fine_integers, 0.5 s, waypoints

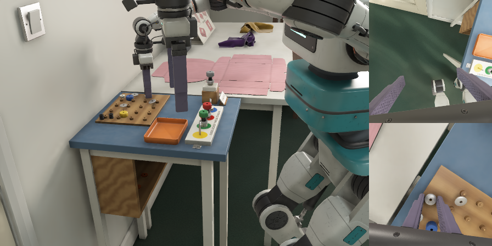R 547 -445 21, 0 0 -100, -7 100 0, 31. L 481 166 258, 0 0 -100, 0 -100 0, 128. Base. Camera 544 917 561, -9 -89 -45, -99 12 -4
54689,-44462,2138,-1120,31362,29,3074,48062,16578,25759,31414,-1,-10,12800,0,0,0

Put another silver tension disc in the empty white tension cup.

54597,-44343,3840,-1259,31359,27,2021,48066,16578,25772,31413,0,-8,12800,0,-2,-1
